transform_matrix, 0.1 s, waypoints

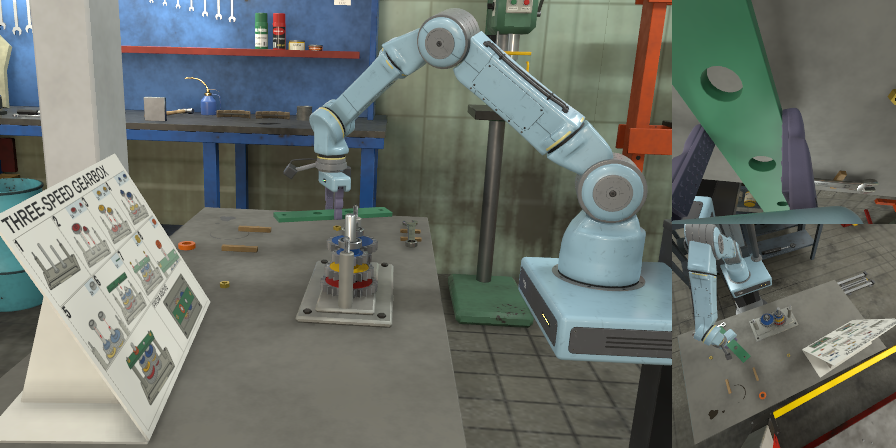R 593 -229 88, 0 0 -100, 38 -93 1, 51. Base. Camera 494 1226 448, 6 -96 -26, -100 -6 2
matrix: 0.926 0.378 0.003 0.593 0.378 -0.926 -0.004 -0.229 0.001 0.005 -1.000 0.088; gripper: 0.051
base: 0.000 0.000 0.000

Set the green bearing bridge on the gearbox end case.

matrix: 0.728 0.686 -0.002 0.578 0.686 -0.728 0.001 -0.150 -0.001 -0.002 -1.000 0.142; gripper: 0.041
